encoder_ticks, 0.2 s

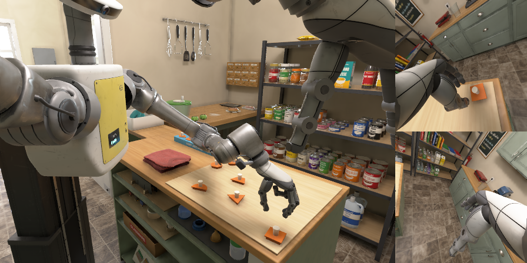R joints 1 124 14 123 101 -54 45, 532 -417 436, 0 0 -100, 100 0 0, 104, tips 9 -10 133, 25 112 135, 7 113 135, -11 113 131. L joints 50 22 -61 110 23 -87 62, 599 -49 92, 0 0 -100, -94 33 0, 38, tips 14 -24 134, 26 -78 136, 6 -77 135, -11 -43 71. Torso joints 810. Base. Camera 370 -659 515, -1 96 -28, 100 1 0
2063,3454,2203,3451,3192,1433,2558,104,9,-10,133,25,112,135,7,113,135,-11,113,131,2614,2297,1351,3296,2308,1055,2751,38,14,-24,134,26,-78,136,6,-77,135,-11,-43,71,810,0,0,2048

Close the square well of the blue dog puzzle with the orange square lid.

2063,3454,2203,3451,3192,1433,2558,104,9,-10,133,25,112,135,7,113,135,-11,113,131,2622,2269,1342,3272,2304,1060,2751,38,14,-24,134,26,-78,136,6,-77,135,-11,-44,71,810,0,0,2048
